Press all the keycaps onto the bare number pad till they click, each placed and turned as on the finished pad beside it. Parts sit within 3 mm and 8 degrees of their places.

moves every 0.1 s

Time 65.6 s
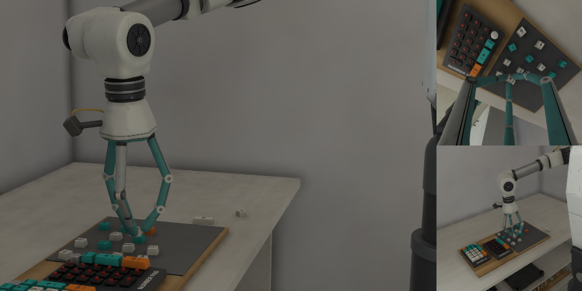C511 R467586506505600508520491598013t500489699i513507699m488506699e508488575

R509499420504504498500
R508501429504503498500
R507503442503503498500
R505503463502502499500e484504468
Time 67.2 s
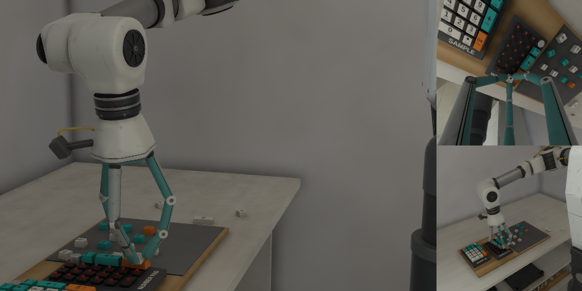C511 R470587482508599513524486596013t500489698i513508700m489507699e494491553

hold
R501502499500499501500
R502506500499498504500
R502509500498498504500
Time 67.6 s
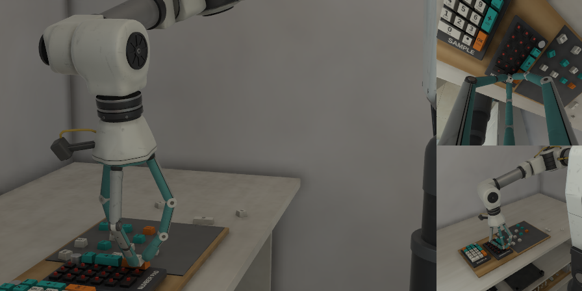C511 R470588482506599512523487596013t500489699i513508699m489506699e494491553

R502508500
R501506499t500502500i496499499m504499499
R501503499500500501500t500500499i500500501m500500501
Rt500499500i501500500m499500500
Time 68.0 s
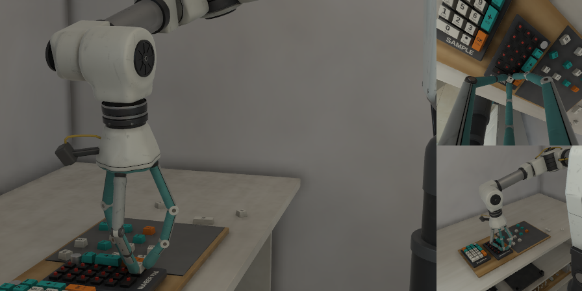C511 R470591482504599511522488597015t500489698i514508700m488507700e495493554

Rt500498500i501501500m499501500
R500499499t500497500i502501499m498501499
Rt500497500
Rt500497500i502501500m498502500
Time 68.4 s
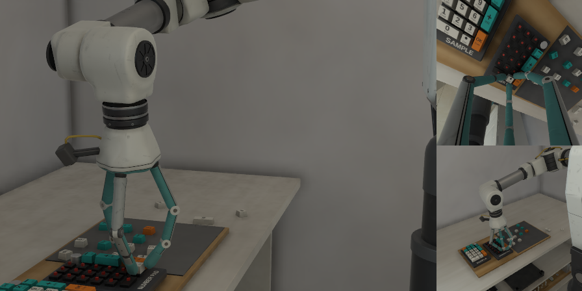C511 R470591482504599511523488597020t500485698i515509699m486508699e495493554

Rt500497501i501500500m498501500
Rt500497501m498501500
hold
Rt500498500
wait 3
R501492499
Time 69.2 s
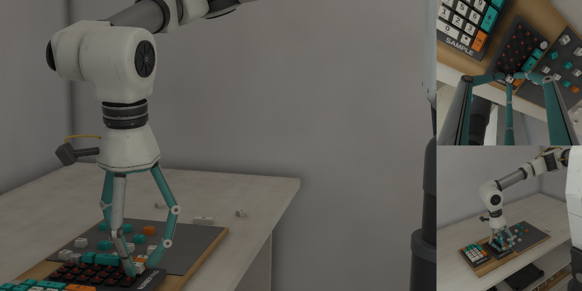C511 R470591482504599511523488597024t500481699i516509699m484509699e495493554

R501487499499500500500t500502500i498499500m502499500
R501487500497500501500t500504500i496498500m504498500
R502492502494500502500t500504500
R502497503492500503500t500504500i496498500m504498500
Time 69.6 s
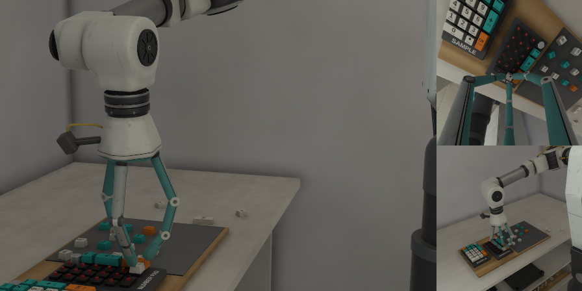C511 R470587482503600507523492597016t500485699i513507699m487507699e496491557

R503500503491500504500t500504500i496498500m504498500
R502501502493500503500t500504500i496498500m504498500
R502501501t500504500i496498500m504498500
R501504499t500504500i496498500m504498500
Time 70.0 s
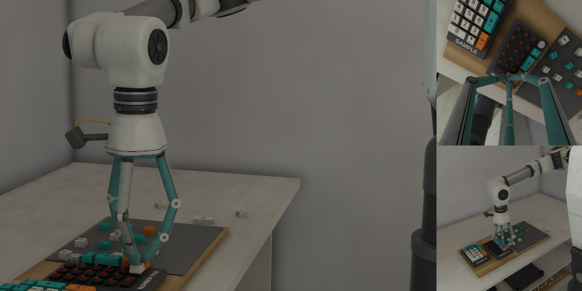C511 R470588483500600500523500597006t500490699i508505699m492505699e500492563

R501508498t500504500i496498500m504498500
R501513498t500504500i496498500m504498500
R501515499t500504500i497498500m503498500
R501516500t500505500i497498501m503498501
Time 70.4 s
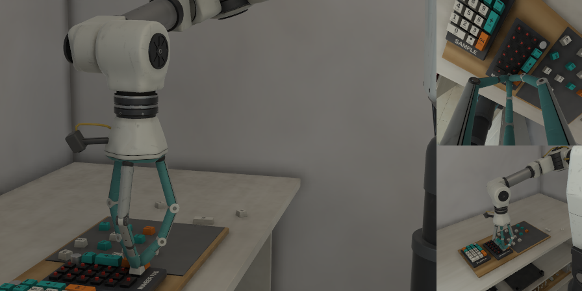C511 R470589482499600499523501597000t500493700i505503698m494503698e500493563

hold
hold
hold
R501503500
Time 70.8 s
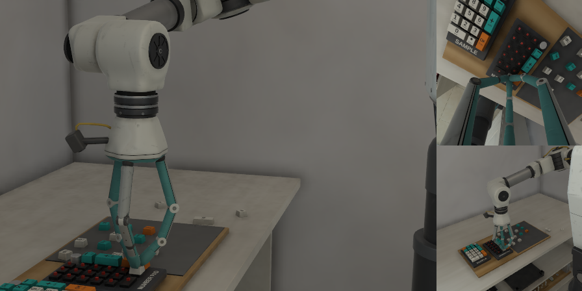C511 R470589482499600499523501597000t500494700i505503699m494504699e500493562

R501492503500499499500t500497500i502501501m498501501
R502491514500491499500t500490499i508504500m492504500
R503492528500482500500t500487499i514508500m487508500
R505494542500473501500i510506500m490506500
